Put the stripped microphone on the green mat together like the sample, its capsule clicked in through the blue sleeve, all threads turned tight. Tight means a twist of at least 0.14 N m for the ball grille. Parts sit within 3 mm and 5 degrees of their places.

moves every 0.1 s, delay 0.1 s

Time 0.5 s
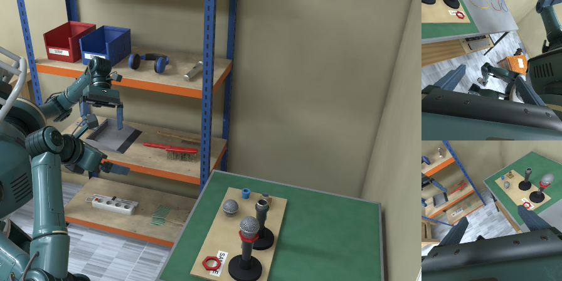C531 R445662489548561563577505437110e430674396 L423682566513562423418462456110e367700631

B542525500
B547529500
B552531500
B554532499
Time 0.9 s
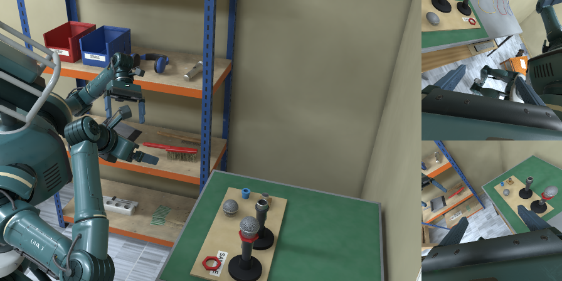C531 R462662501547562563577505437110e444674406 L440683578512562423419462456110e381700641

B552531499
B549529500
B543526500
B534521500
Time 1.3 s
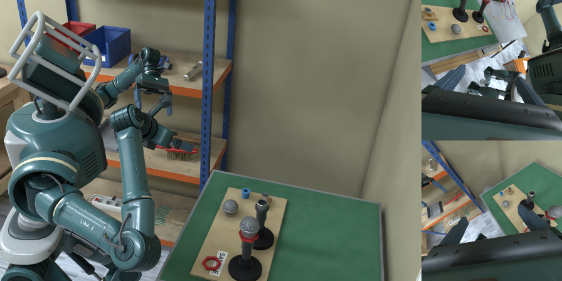C531 R486662518547562563577506436110e470674425 L464683595512562423419462456110e408700660

B524515500
B514508500
hold
hold
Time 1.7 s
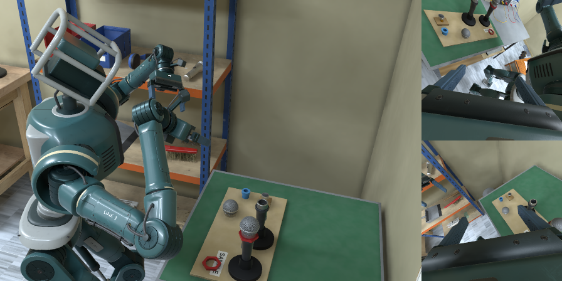C531 R493662523547562563577506436110e477674429 L471683600512562423419462457110e415700665

hold
hold
hold
L503505490500500499468
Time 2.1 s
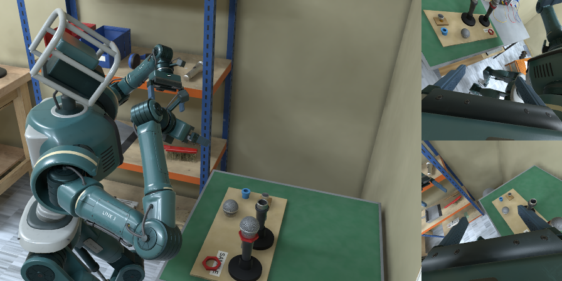C531 R492662522547562563577506436110e476674429 L470683599512562423418462456110e414700664

L507511478501500498500
L512517467501500497500
L515522458501500496500e518504496
L516524453501500495500e528511490
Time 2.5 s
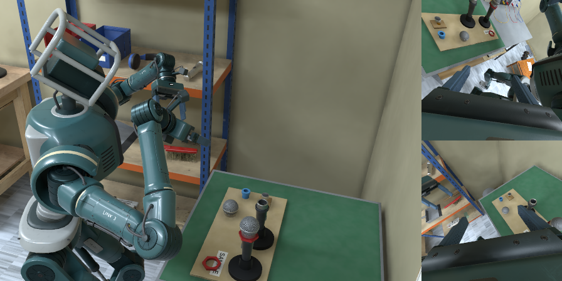C531 R492662522548562563577505436110e476674429 L475690586514563424417466456082e419700664

L516524452501500495500e532517486
L516524453501499495500e534520480
L517524453501499495500
L516524453501500495500
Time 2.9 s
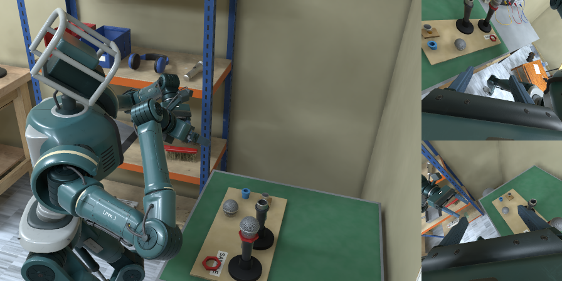C531 R492662522548562563577505436110e476674429 L481699567518563425415472456078e431706658

L516525452501500495500
L516524452501499494500
L516524453501499495500
L516525452501500495500
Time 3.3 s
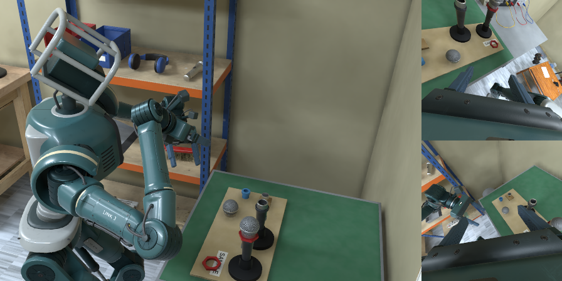C531 R492662522548562563577505436110e476674429 L488710547523563426413480455078e445715645

L517525452502500495500
L516524453502500495500
L516524453501500495500
L516524453501499495500
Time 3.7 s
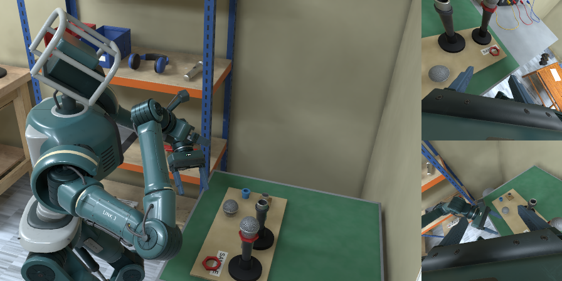C531 R492662522548562563577505436110e476674429 L496721523527563427411488456078e456724624

L516525452501499495500
L516525452502500495500
L516525453502500495500
L515522457501500495500
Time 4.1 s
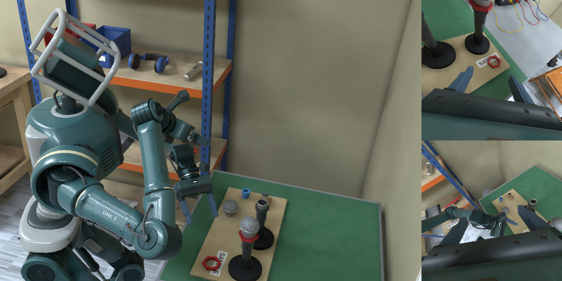C531 R492662522548562563577505436110e476674429 L503732502532563429411495455078e461728606

L513519462500500496500
L509514472500500497500
L505509483
L503505492500499499500
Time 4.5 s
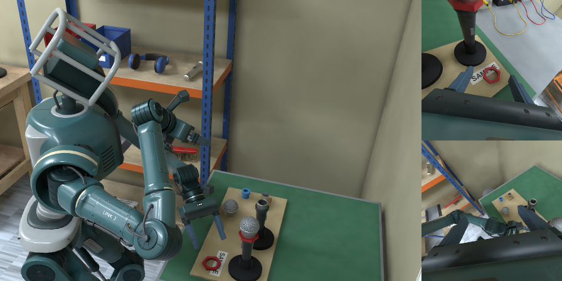C531 R492662522547562563577505436110e476674429 L507738490535561429410499456078e462728596

L502503496
hold
hold
hold
L501506496500501500493
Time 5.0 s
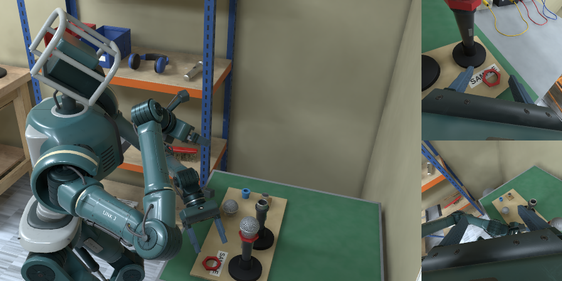C531 R492662522547562563577505436110e476674429 L508739489535561429411500455078e462728595

L502513492
L501519490
L501522491499501500500
L501519495
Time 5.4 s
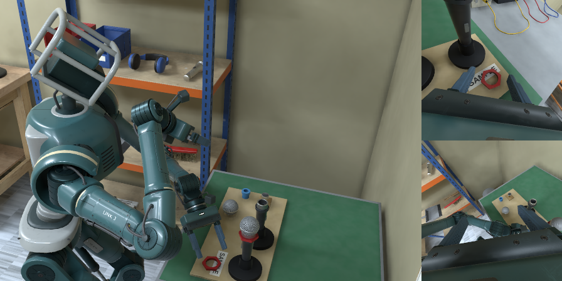C531 R492662522547562563577506436110e476674429 L508744486535561429410500456071e461729593

L501512498
L500506499
hold
hold
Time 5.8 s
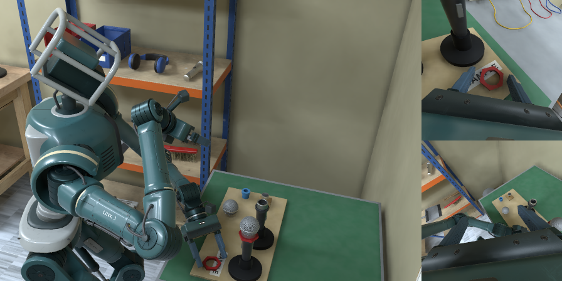C531 R492662522547562563577505436110e476674429 L508750484534561428410499457071e460731592

L500500500500500500467
hold
hold
hold
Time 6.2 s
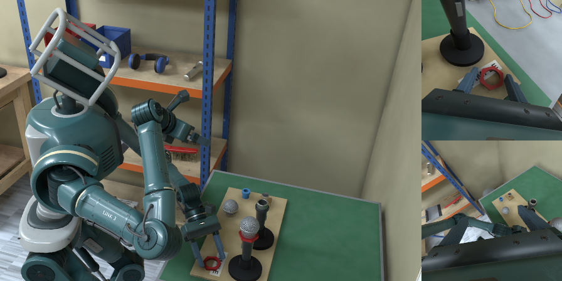C531 R492662522547562563577506436110e476674429 L508750484534561428410499457056e460731592

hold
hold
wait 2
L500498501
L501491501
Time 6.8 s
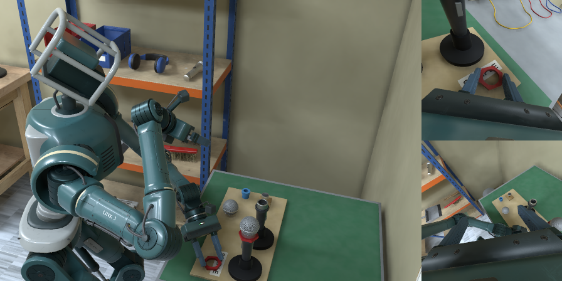C531 R492662522547562563577506436110e476674429 L508750484534561428410499457048e460731592

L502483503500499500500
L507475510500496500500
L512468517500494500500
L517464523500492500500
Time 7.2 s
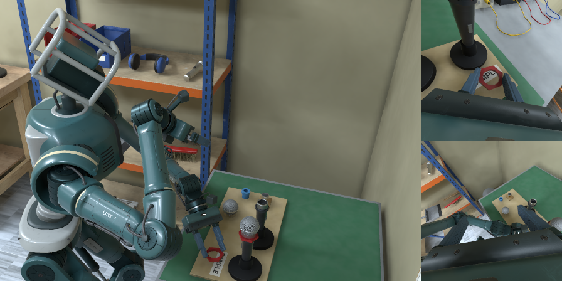C531 R492662522547562563577506436110e476674429 L511741487537560429412499453049e461729593

L519462527501491500500
L521461528500490500500
L523461529500490500500
L525462527500490500500
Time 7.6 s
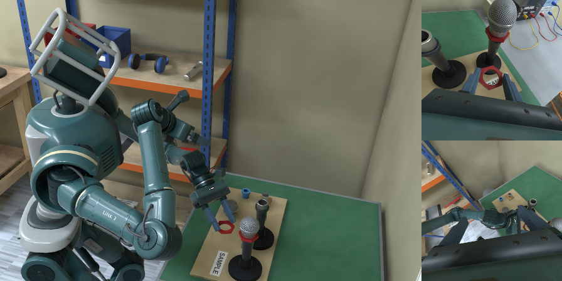C531 R492662522547562563577506436110e476674429 L520722501548561436420499440048e467722598

L529464525500489500500
L535471521500489500500
L541477516500490500500e512483492
L542486510500491500500
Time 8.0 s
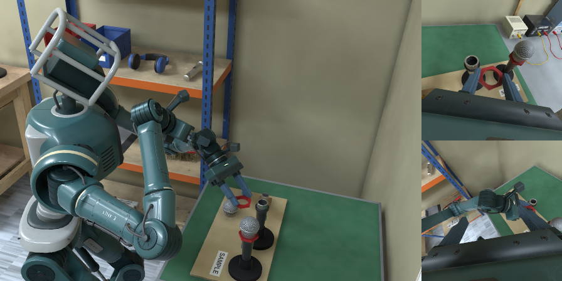C531 R492662522548562563577505436110e476674429 L533710510556561444429499429048e472716599

L537495505500492500500
L525503502500495499500
L511508501500498499500
L503508500
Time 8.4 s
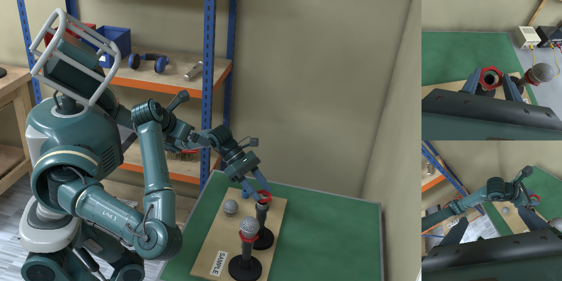C531 R492662522548562563577506436110e476674429 L547709512561561449436499423048e475710595

L501505500
hold
L500502500
hold
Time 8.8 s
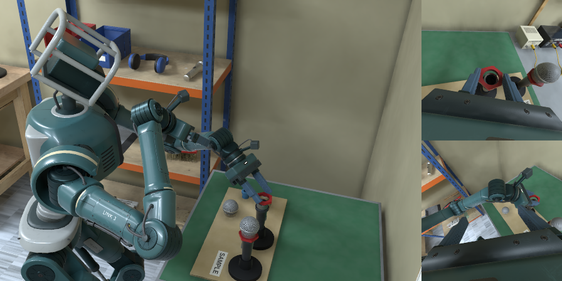C531 R492662522547562563577505436110e476674429 L547711512561561449437500423048e475711595

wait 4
L499499499
hold
hold
hold
